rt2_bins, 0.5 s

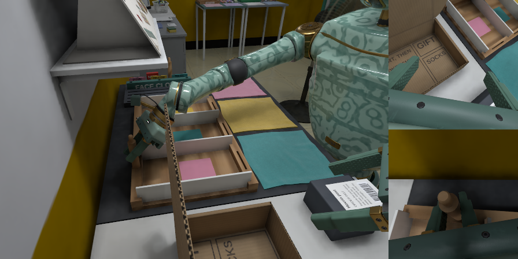R 832 -135 87, 74 1 -67, 0 -100 -1, 21. L 601 274 243, 35 -61 -71, -87 -50 1, 110. Base. Camera 885 407 522, -35 -75 -57, -91 42 -1

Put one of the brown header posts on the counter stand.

0 128 128 123 128 128 128 254 128 128 128 128 128 128 0 128 128 128
